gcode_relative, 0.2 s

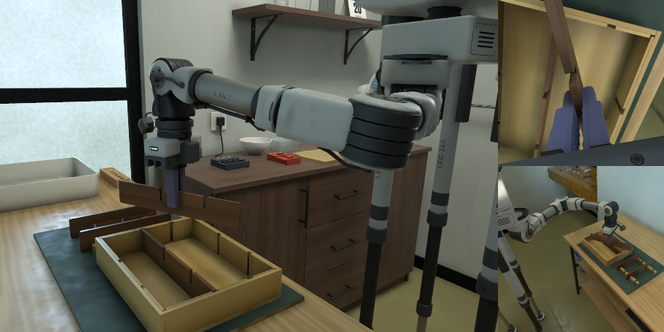R 713 -133 932, 1 0 -100, -84 -54 -1, 5. Base. Camera 950 529 1166, -50 -83 -23, -86 51 2

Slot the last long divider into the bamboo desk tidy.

G91 G1 X-14.8 Y37.4 Z-4.9 A0.0 B0.1 C-14.3 S0.3
